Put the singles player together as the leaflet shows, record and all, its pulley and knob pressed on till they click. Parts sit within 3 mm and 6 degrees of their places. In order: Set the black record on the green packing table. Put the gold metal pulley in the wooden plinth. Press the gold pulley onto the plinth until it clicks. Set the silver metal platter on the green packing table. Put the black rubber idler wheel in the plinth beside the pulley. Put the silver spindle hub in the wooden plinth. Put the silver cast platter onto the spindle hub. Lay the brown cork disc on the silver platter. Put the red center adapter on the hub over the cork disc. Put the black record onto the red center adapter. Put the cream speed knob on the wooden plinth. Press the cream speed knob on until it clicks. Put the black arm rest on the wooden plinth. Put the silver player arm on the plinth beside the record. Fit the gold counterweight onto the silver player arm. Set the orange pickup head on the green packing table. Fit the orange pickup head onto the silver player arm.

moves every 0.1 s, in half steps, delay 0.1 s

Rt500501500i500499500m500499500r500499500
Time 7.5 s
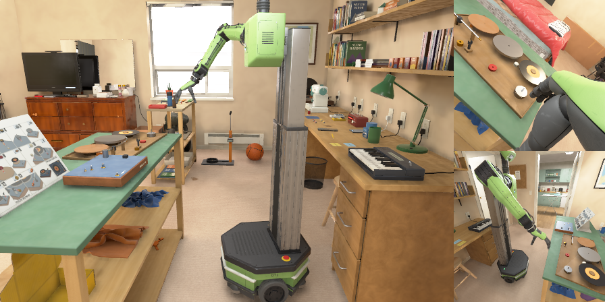C515 R434559761500600500401500488096t515488623i521606624m504606625r487607622e499452781

R497496510502500504500t500509501i500491501m500491500r500491500
R491492524502498508500t500511501i500487501m500488500r500488500
R486488549505496516500t500515501i500486501m500488500r500488500
R485488569509494522500t500513500i500488500m500488500r500488500
R488494583514492529500t500513500i500489500m500488500r500488500
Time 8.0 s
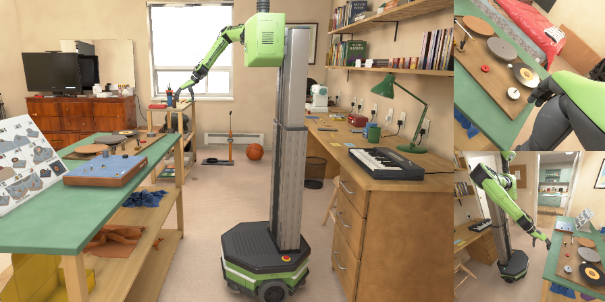C515 R432557768492600503401492486076t515502624i521591626m504594625r488594622e504455784

R492504586516492533500t500506500i500490500m500488500r500488500
R498520578516492533500t500505500i500495500m500495500r500495500
R499534562516494531500t500499500i500500499r500496500
R498548538518494529500t500511499i500495499m500498499
R495562516517496527500t500503500i500499500m500497500
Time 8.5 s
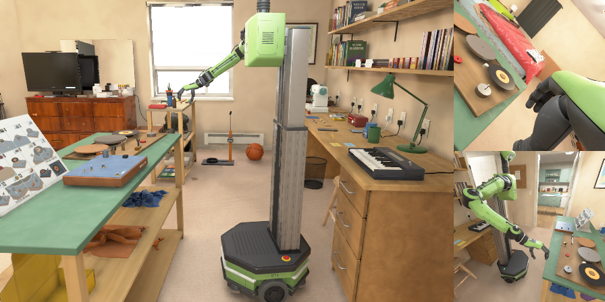C515 R429561788465593514408468477056t515511624i521581625m504582625r488581622e527480787

R490570493517496527500t500510499i500493500m500496499
R482576471515496525500t500498500i500501500m500499500
R473578447515494523500
R466576430515494521500m500501501
R462566416513494517500
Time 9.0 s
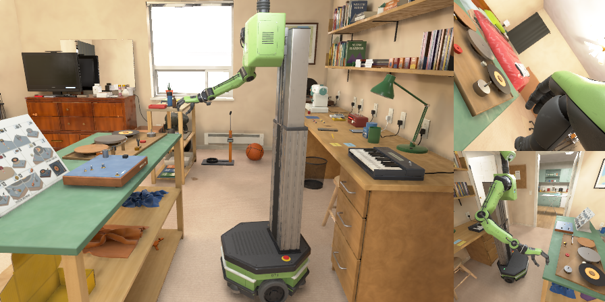C515 R424579782444580524418452468048t515516624i521578625m504579625r488580622e534514771

R459558410513496515500
R457548406511496515500
R457538402509494514500
R459528400509494512500
R459522398509494512500
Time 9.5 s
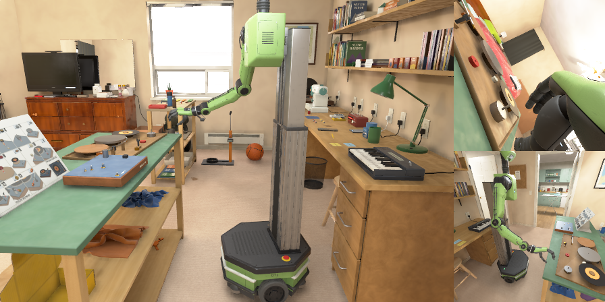C515 R413592758433568528427445459050t515515624i521579625m504580626r488580622e526534748

R459516398509494512500
R459510396507494512500
R463502404507496510500
R467498412506496508500
R474496427504496506500
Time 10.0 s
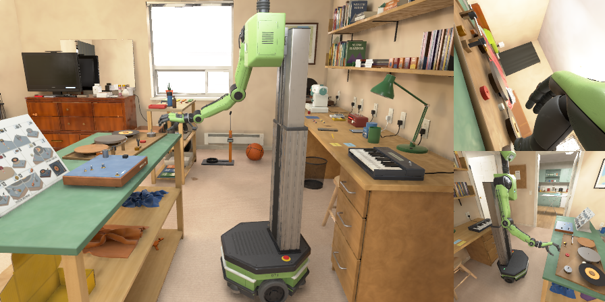C515 R402594732425559530435441452050t515515624i521579625m504580626r488580622e516541729

R483496441502498506500
R488496457502498504500
R490496468502498504500
R493496480
hold
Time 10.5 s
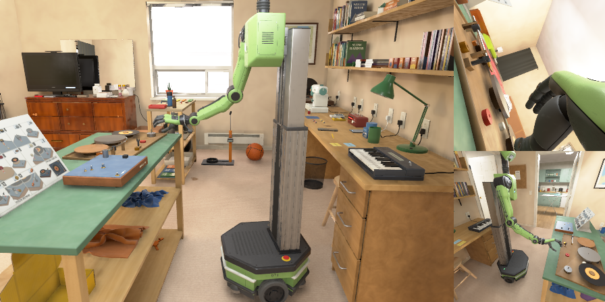C515 R397593720422555529439440449050t515515624i521579625m504580626r488580622e512543719

hold
hold
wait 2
Rt500496501i499505501m500494497r500498499
Rt500488502i498514502m500481487r500483493
Rt500479500i496522500m501469470r501464474
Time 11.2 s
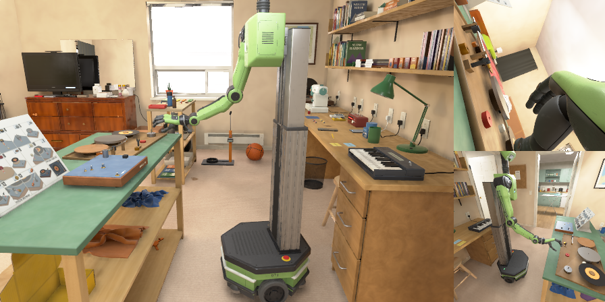C515 R397593719422555529439440449052t515513625i521582626m504576624r488579621e511543719

Rt500478498i495520498m502471457r502464456
Ri496512497m502484464r501479454
Rt500492498i498505498m501495480r501495471
Rm500499492
Rr501500496
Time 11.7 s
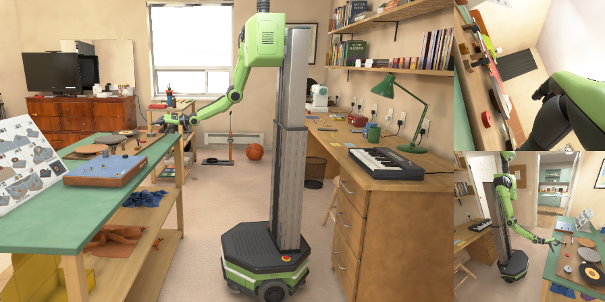C515 R397593719422555529439440449070t515488623i515603625m506544576r490540568e512543719

R500500500502500498500t500508502i500496501
R494500504508500496500t500517502i500488501r500500499
R488500509518502491500t500516501
R481500513527502485500t500511500
R479500517535500478500t500508499i500493499
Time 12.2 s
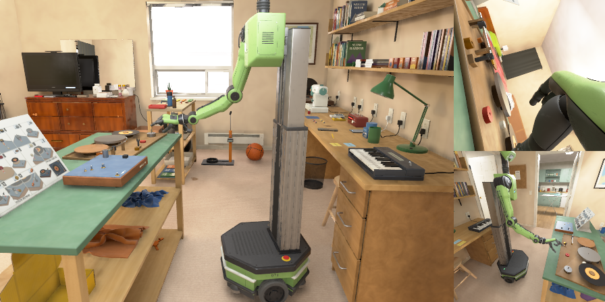C515 R396593721425556534436447445048t515504625i515591626m506543574r490540566e511542719

R475496521543500474500t500512500i500491500
R477494523547496470500t500512500i500490500
R481490525548494467500t500511500i500489500
R485488525548492467500t500509500i500489500
R489484525546490466500t500509500i500488500
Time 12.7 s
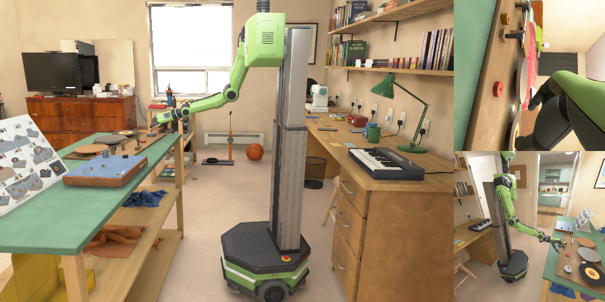C515 R391592727438555555429490430027t515518625i515577626m506543574r490540566e506541720

R493482522544488464500t500509500i500494500
R499478522544484464500t500503500i499493500
R503474522542482464500t500504500
R507470520540480462500t501508498i501488497m500501499r500500499
R509466520538480460500t500502500i500498500m500501500r501500500
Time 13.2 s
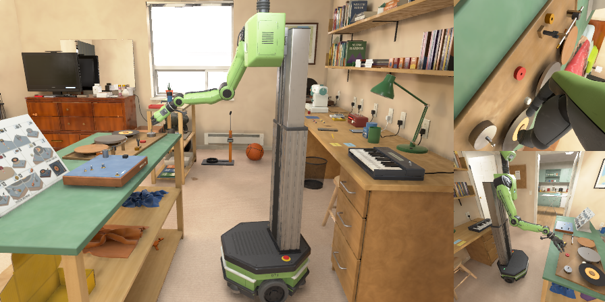C515 R390586734445548568444540427012t515527625i515566626m506543574r490540566e500538720

R513464517536478460500i500501500r500500501
R517462517532476460500i499504501m500500501r500500501
R521460515532474458500
R523456513528472457500
R527454511526470457500
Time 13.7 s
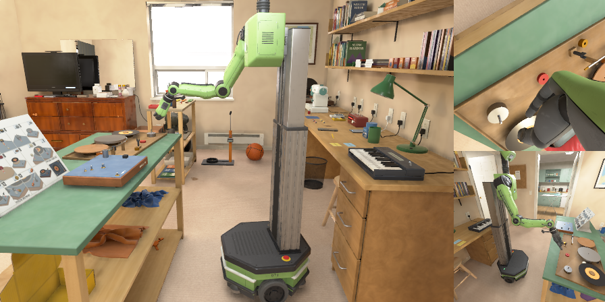C515 R394576738446546571482575437011t515529625i515565626m506544574r490540567e494535721

R529454511522470459500
R528458509518472461500
R526460507514476465500
R524466505511480471500
R520472503507484476500
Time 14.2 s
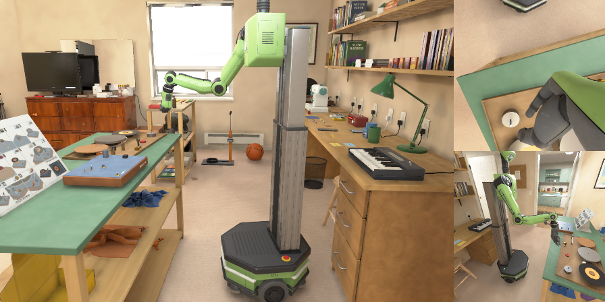C515 R401566739446553565524584451011t515529625i515565626m506544574r490540567e489532721

R516480503505488482500
R510486501503492490500
R506494502502496494500
hold
hold
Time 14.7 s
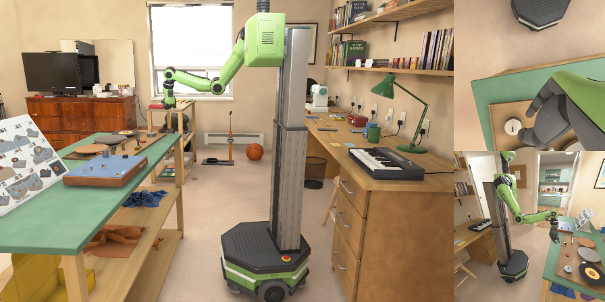C515 R405562739447558562538582457011t515529625i515565626m506544574r490540567e487531722

hold
B503500500
B513500500
B528500500
R494504498500500500500 B542500500
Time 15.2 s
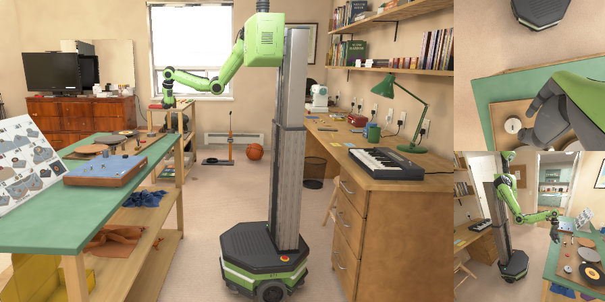C515 R402561739447557562537582457011t515529625i515565626m506544574r490540567e485531721

B552500499
B560500499
B563500499
B562500499
B557500499
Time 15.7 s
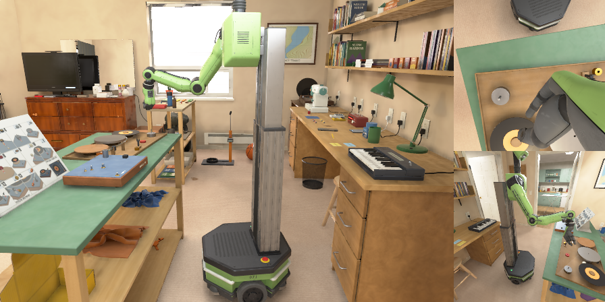C515 R373562736447557562537582457011t515529625i515565626m506544574r490540567e458531718

B549500500
R502498500 B537500500
B523500500
hold
hold
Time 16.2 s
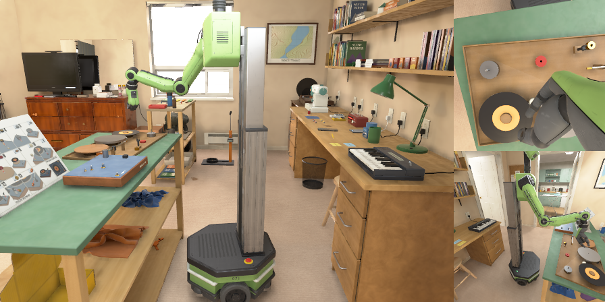C515 R352563733447558562538582456011t515529625i515565626m506544574r490540567e436531716

hold
hold
hold
hold
R500506500e500506500
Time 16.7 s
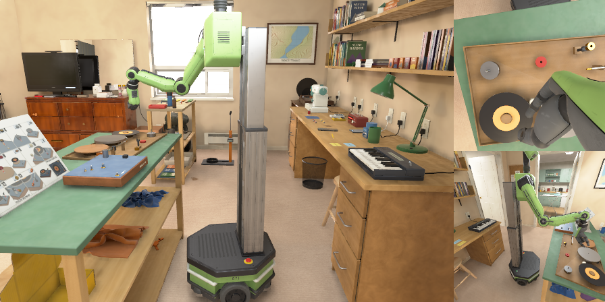C515 R353562734447557562537582456011t515529625i515565626m506544574r490540567e436531716

R502518500e500520500
R502536500e500536500
R500550500e502546500
R498558500e502548500
R500552500e502546500
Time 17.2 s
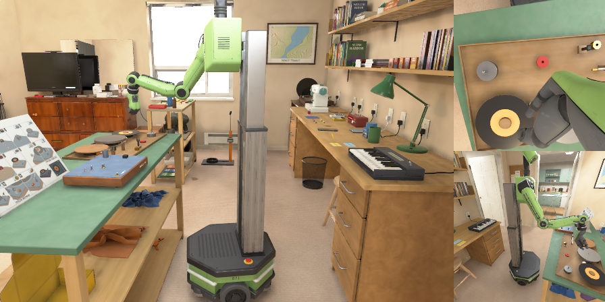C515 R353570734447557562537582456011t515529625i515565626m506544574r490540567e436537716

R502542498e500544500
R502536498e500542500
R500532500e498540500
Re496526500
hold
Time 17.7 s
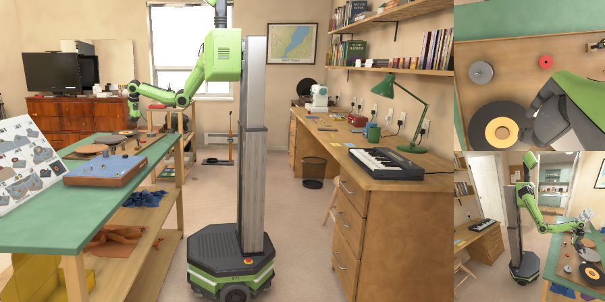C515 R353581734447557562537582456011t515529625i515565626m506544574r490540567e436548716

hold
hold
hold
R498520500500498500500
R498540500500496500500
